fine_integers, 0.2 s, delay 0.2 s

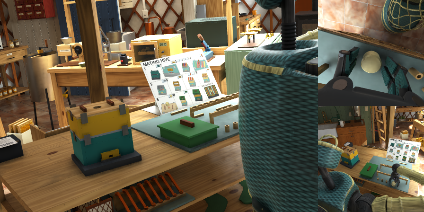R 481 -345 40, 0 0 -100, 4 100 0, 72. Base. Camera -737 1053 654, 78 -56 -28, -60 -79 -10
48101,-34482,3985,-656,-31407,-36,7226,0,0,0

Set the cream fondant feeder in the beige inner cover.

48095,-34479,3977,-543,-31411,-56,3825,-3,11,0
